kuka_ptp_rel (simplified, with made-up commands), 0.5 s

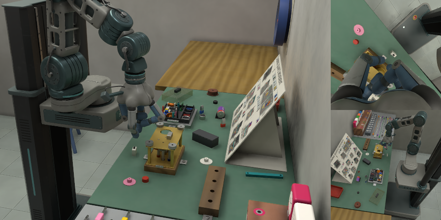R joints 95 -78 -2 130 -2 52 -109, 313 -236 101, 2 2 -100, -7 100 2, 13, tips 0 -16 157, -23 0 98, 0 15 157, -21 0 124. Torso joints 535. Base. Camera 650 -1205 617, -23 89 -40, 97 26 2

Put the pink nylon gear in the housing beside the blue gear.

PTP_REL {A1 4.43, A2 8.51, A3 18.49, A4 -13.91, A5 1.40, A6 -4.29, A7 -17.73}
GRIP(12.2)
